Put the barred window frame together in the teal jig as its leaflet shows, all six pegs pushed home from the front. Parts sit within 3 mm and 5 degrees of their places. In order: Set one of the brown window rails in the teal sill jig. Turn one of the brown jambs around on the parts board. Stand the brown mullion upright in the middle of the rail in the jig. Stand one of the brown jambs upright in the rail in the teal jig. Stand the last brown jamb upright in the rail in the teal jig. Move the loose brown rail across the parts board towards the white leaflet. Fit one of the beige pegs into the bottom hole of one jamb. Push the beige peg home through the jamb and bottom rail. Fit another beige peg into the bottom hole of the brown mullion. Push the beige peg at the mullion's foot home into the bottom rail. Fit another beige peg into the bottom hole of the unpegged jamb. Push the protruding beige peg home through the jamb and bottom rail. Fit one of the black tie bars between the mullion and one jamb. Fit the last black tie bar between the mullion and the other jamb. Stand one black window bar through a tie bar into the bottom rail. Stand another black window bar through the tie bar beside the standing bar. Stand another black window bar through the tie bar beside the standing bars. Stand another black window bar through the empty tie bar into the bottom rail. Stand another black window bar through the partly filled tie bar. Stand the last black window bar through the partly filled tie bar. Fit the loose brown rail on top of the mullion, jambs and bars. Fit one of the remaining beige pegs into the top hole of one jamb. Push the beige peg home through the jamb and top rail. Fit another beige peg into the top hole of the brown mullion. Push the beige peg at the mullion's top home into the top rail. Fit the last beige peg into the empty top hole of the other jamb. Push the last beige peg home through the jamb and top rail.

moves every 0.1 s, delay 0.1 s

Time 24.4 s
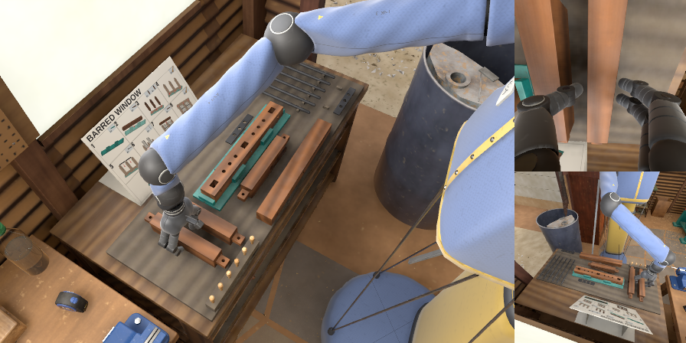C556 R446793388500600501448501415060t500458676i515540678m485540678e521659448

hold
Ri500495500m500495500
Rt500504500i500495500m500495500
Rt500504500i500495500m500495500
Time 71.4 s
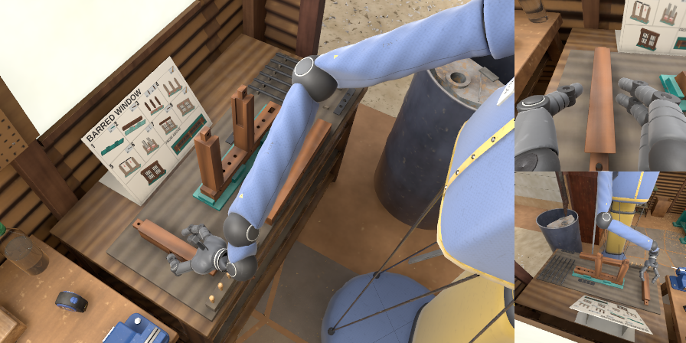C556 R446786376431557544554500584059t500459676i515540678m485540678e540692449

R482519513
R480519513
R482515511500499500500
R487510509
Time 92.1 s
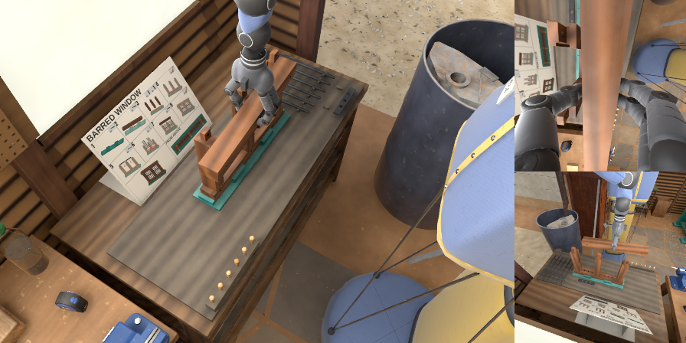C556 R494714443497600501588503452050t500463676i515536678m485536678e559588519

R438485500503500499500e466479461
R436494499503501500500e463485456
R438505497502501500500e463502458
R444519496
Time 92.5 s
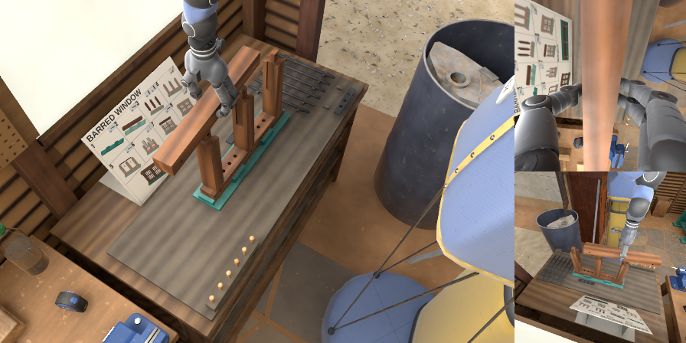C556 R466708444499600504588502452050t500463676i515536678m485536678e545580502

R451531495501501501500e467537466
R458542494e470546468
R466551491501501501500e473546467
R472555490500501501500e476545466
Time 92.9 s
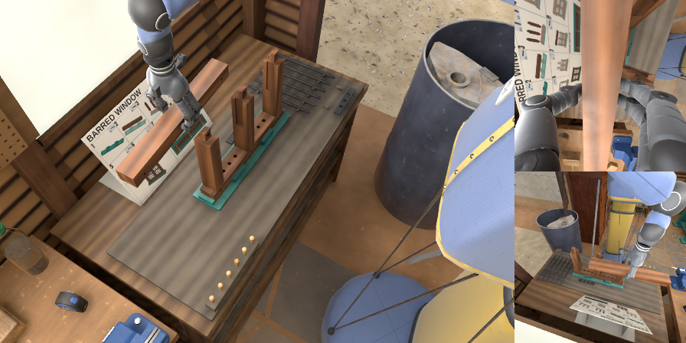C556 R444721442501600505587501451050t500463676i515536678m485536678e530593487

R478558488e480547469
R483560488499501502500e485548472
R487561489
R490562489499501502500
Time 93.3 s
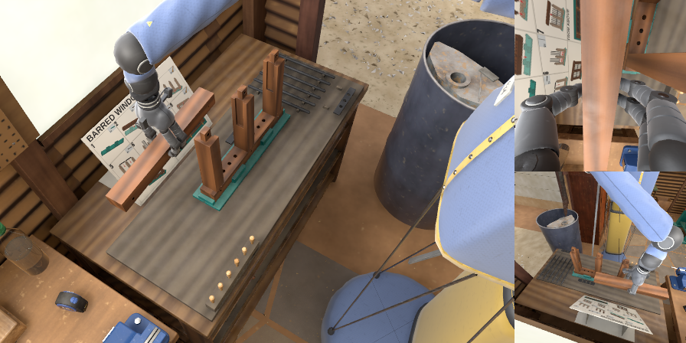C556 R432747438502600503586500449050t500463676i515536678m485536678e522612473

R493563489499501502500
R495562490499501502500
R497557491
R500549493500501501500
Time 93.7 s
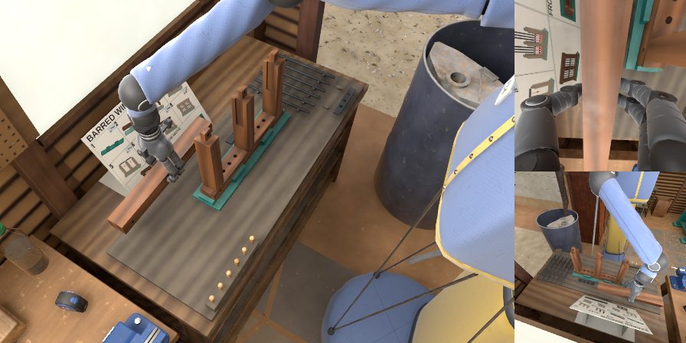C556 R428775434501600501586500448050t500463676i515536678m485536678e518633461

R501538496
R502527499
R502516499
R502505500
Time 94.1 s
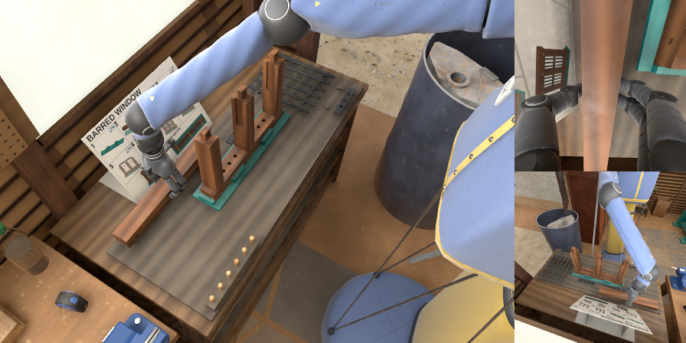C556 R427793432501600500585499448050t500463676i515536678m485536678e519648450

hold
hold
hold
hold
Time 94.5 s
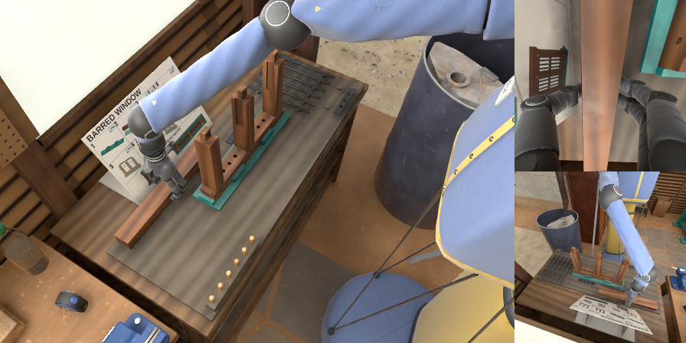C556 R427795432500600501585500447050t500463676i515536678m485536678e519650450

hold
R502497499
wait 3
R501497499
R501499499
R502501499
